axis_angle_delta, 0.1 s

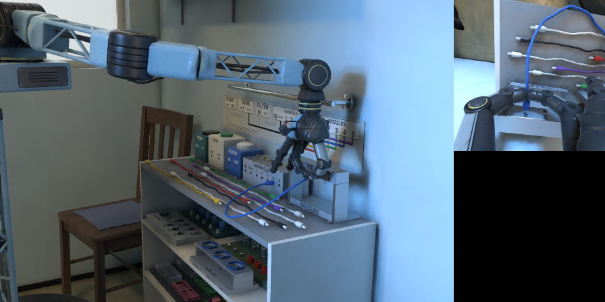R 656 -631 121, 0 -1 -100, -1 100 -1, 0, tips 0 -16 160, 30 112 167, 0 5 161, -30 112 167. Camera -271 -1702 491, 52 83 -21, 85 -53 0

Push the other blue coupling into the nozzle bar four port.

position: 1.0 0.4 0.2; rotation: 0.00 -0.29 0.96 0.5; gripper: 0.0; thumb: 0.0 0.5 -0.4; index: 0.0 0.4 -0.3; middle: 0.0 -0.7 -0.4; ring: 0.0 0.4 -0.3
